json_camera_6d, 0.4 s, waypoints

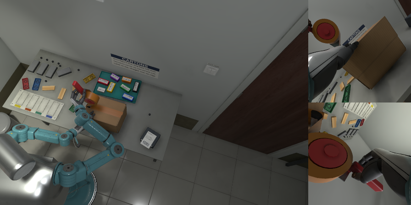R -473 -79 1481, 27 -86 42, -94 -15 30, 16, tips 18 30 124, 21 60 125, 4 61 125. L -486 167 1667, 17 3 98, -51 86 6, 32, tips 56 -104 75, 27 -146 92, 5 -156 98. Base. Camera 1758, 8 -40 -91
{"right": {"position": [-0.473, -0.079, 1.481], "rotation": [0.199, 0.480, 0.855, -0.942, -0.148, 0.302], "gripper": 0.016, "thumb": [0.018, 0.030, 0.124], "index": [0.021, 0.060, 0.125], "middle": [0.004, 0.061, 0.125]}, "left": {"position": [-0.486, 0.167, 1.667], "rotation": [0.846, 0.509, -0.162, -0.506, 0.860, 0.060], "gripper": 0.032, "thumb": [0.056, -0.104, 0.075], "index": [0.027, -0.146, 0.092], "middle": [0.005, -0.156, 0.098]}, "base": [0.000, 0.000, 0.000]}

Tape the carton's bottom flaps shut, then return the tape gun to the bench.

{"right": {"position": [-0.415, -0.060, 1.482], "rotation": [-0.108, 0.406, 0.908, -0.953, -0.302, 0.022], "gripper": 0.000, "thumb": [0.023, 0.056, 0.113], "index": [0.020, 0.045, 0.119], "middle": [0.004, 0.052, 0.121]}, "left": {"position": [-0.488, 0.173, 1.677], "rotation": [0.844, 0.512, -0.156, -0.519, 0.855, 0.001], "gripper": 0.017, "thumb": [0.056, -0.104, 0.075], "index": [0.027, -0.136, 0.102], "middle": [0.005, -0.142, 0.113]}, "base": [0.000, 0.001, 0.000]}
